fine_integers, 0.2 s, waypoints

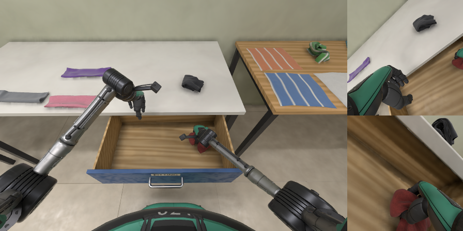R 499 -126 635, -1 0 -100, 100 0 -1, 13, tips 15 28 125, 22 56 125, 4 57 125, -12 50 122, -28 52 109. L 482 139 889, -21 0 -98, -98 0 21, 30, tips 15 -24 125, 21 -70 126, 4 -70 125, -12 -70 122, -28 -72 109. Base. Head 0 49. Camera 104 0 1359, 61 0 -79, 0 -100 0
49864,-12579,63463,-22178,-22169,117,1341,1502,2779,12459,2157,5558,12548,442,5681,12523,-1224,5038,12207,-2763,5168,10942,48243,13864,88879,21078,-21162,-2243,3036,1522,-2422,12478,2138,-6961,12579,391,-6954,12531,-1213,-7001,12174,-2782,-7218,10895,0,0,0,10,8500

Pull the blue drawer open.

49874,-12576,63329,-22178,-22171,121,0,1507,3055,12422,2143,5383,12491,443,5689,12505,-1252,4977,12165,-2762,5159,10941,48294,13897,88892,21077,-21162,-2243,3074,1520,-2428,12478,2141,-6959,12581,387,-7004,12519,-1211,-7013,12178,-2797,-7125,10926,29,19,-1,72,8476
